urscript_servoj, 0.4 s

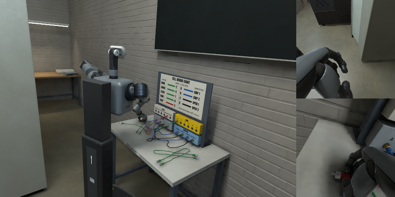R joints 74 -9 -103 23 -122 53 -60, 627 114 3, 17 26 -95, 74 -67 -5, 0, tips 17 33 107, 25 56 109, 6 44 71, -13 40 63. L joints 100 92 -123 110 -88 90 40, 373 417 223, 23 44 -87, 97 -4 24, 8, tips 17 -29 107, 25 -64 108, 6 -43 74, -13 -40 67. Torso joints 745. Base. Camera -934 -930 807, 81 51 -27, 55 -84 6
servoj([1.2850, -0.1623, -1.8039, 0.4000, -2.1372, 0.9180, -1.0411]) # right
rq_move(254) # right
set_thumb([0.017, 0.033, 0.107]) # right
set_index([0.025, 0.056, 0.109]) # right
set_middle([0.006, 0.044, 0.071]) # right
set_ring([-0.013, 0.040, 0.063]) # right
servoj([1.7488, 1.5995, -2.1519, 1.9201, -1.5312, 1.5759, 0.7005]) # left
rq_move(235) # left
set_thumb([0.017, -0.029, 0.107]) # left
set_index([0.025, -0.064, 0.108]) # left
set_middle([0.006, -0.043, 0.074]) # left
set_ring([-0.013, -0.040, 0.067]) # left
set_torso([0.745])
set_base([0.000, 0.000, 0.0000])

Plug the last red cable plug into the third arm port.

servoj([1.2865, -0.1611, -1.8043, 0.4029, -2.1371, 0.9191, -1.0397]) # right
rq_move(255) # right
set_thumb([0.020, 0.051, 0.098]) # right
set_index([0.024, 0.037, 0.096]) # right
set_middle([0.006, 0.044, 0.067]) # right
set_ring([-0.013, 0.040, 0.059]) # right
rq_move(233) # left
set_index([0.026, -0.063, 0.108]) # left
set_middle([0.006, -0.043, 0.075]) # left
set_base([0.000, 0.000, 0.0005])
